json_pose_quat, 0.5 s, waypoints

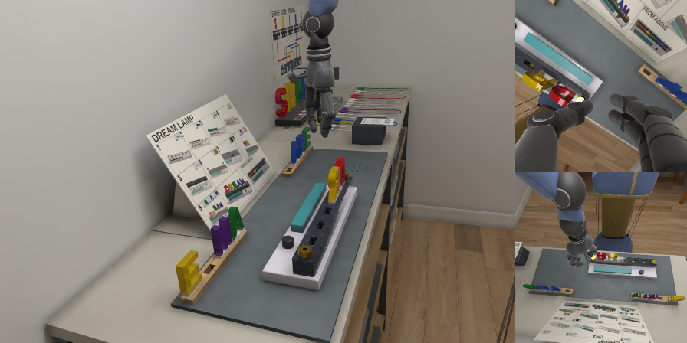R 630 -193 1065, 0 -1 -100, 53 -85 1, 25, tips 0 -25 177, 15 23 178, -15 23 178. Base. Camera 373 836 1392, 37 -84 -39, -92 -37 -9
{"arm": {"position": [0.630, -0.193, 1.065], "rotation": [0.006, 0.961, 0.276, -0.003], "gripper": 0.025, "thumb": [0.000, -0.025, 0.177], "index": [0.015, 0.023, 0.178], "middle": [-0.015, 0.023, 0.178]}, "base": [0.000, 0.000, 0.000]}

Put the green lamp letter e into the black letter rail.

{"arm": {"position": [0.682, -0.309, 1.054], "rotation": [0.006, 0.993, -0.118, -0.003], "gripper": 0.026}}
